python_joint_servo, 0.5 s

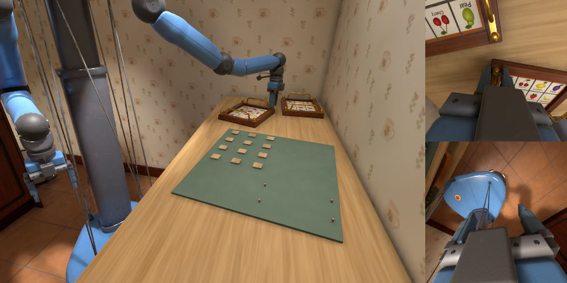R joints -4 -47 136 0 -90 4, 159 -210 755, 0 0 -100, 0 -100 0, 94. L joints 78 49 47 0 -96 -62, 204 820 854, 0 0 -100, 29 -96 0, 25. Torso joints 630. Base. Camera 945 -206 1233, -69 57 -44, 63 77 0
right.servo_j([-0.065, -0.814, 2.377, 0.000, -1.563, 0.065])
right.gripper.move(0.094)
left.servo_j([1.369, 0.848, 0.828, 0.003, -1.674, -1.077])
left.gripper.move(0.025)
torso.move(0.630)
base.move(0.000, 0.000, 0.000)

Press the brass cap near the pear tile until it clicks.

right.servo_j([-0.065, -0.813, 2.377, 0.000, -1.564, 0.065])
left.servo_j([1.484, 0.939, 0.864, 0.202, -1.720, -1.153])
left.gripper.move(0.070)
